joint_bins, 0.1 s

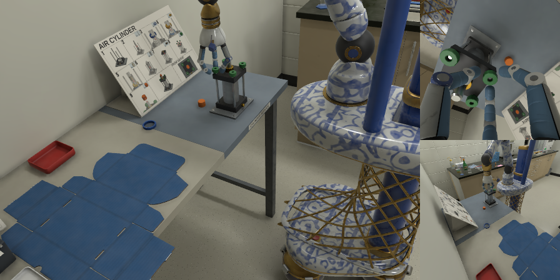R joints -12 19 13 101 -5 60 23, 467 172 989, 0 0 -100, 100 7 0, 34, tips 0 -25 146, 22 12 147, -22 13 147. Torso joints 505. Base. Camera -215 1106 1580, 49 -62 -61, -82 -56 -10

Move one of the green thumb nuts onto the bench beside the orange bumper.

128 128 128 128 128 128 128 52 128 132 128 125 126 128 131 125 128 128 128 128 128
